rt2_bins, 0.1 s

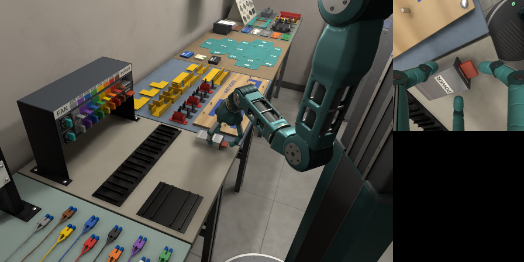R 225 -318 37, 15 -6 -99, -12 99 -8, 74, tips 0 -45 153, 39 23 152, -39 23 152. Base. Camera 395 551 684, -8 -81 -58, -100 4 7

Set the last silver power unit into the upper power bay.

0 128 128 127 128 128 128 126 128 128 128 128 128 128 128 128 128 128 128 128
